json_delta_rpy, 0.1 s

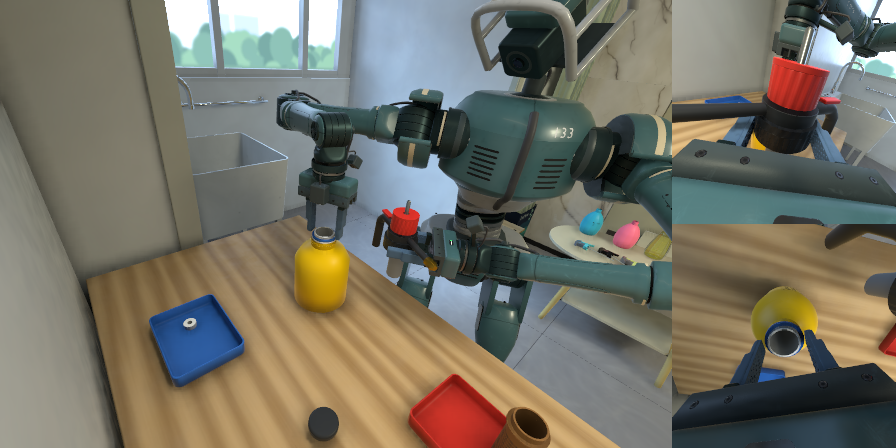R 302 -350 188, 1 0 -100, 13 99 0, 56. L 290 -201 189, 9 -100 0, -100 -9 0, 66. Base. Camera 851 -161 534, -83 -25 -50, -33 94 7

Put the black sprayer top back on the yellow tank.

{"right": {"position": {"x": 0.0, "y": 0.0, "z": 20.0}, "rotation": {"roll": 0.0, "pitch": 0.0, "yaw": -0.2}}, "left": {"grip": 0.52}}
